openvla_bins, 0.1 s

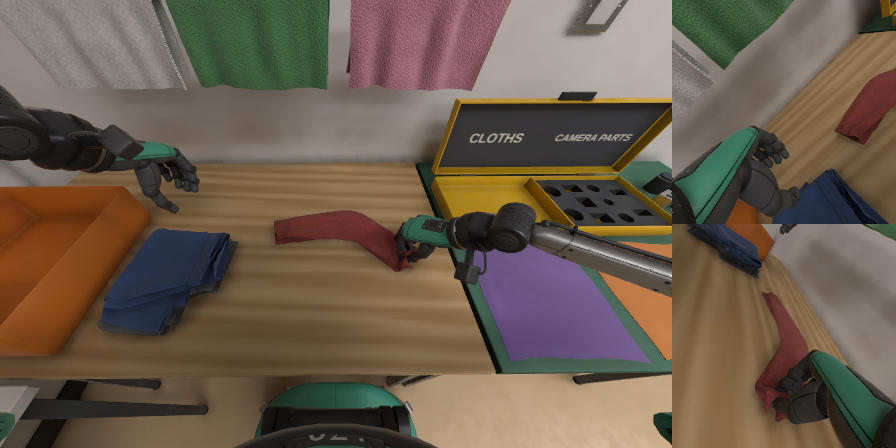R 161 73 522, -7 60 80, -77 -54 34, 0, tips 15 37 125, 21 52 126, 4 52 125, -13 47 122, -27 49 109. L -293 -53 425, 0 64 77, -17 76 -63, 42, tips 15 -18 124, 21 -75 125, 4 -75 125, -12 -76 122, -28 -78 109. Base. Head 0 41. Camera 464, 0 -64 -77

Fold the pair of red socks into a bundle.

126 127 128 129 126 129 0 128 128 128 128 128 128 128 128 128 128 128 128 128 128 128 128 128 128 128 128 128 112 128 128 128 128 128 128 128 128 128 128 128 128 128 128 128 128 128 128 128 128
